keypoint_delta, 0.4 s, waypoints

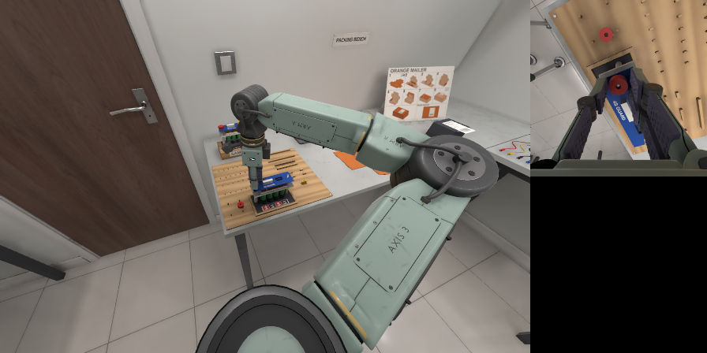R -33 406 401, 0 100 0, 5 0 100, 28. Base. Head 4 44. Camera 518, 0 70 72, 100 0 0

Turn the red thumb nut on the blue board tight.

R500500500530499514472499486 B500500500 E499500
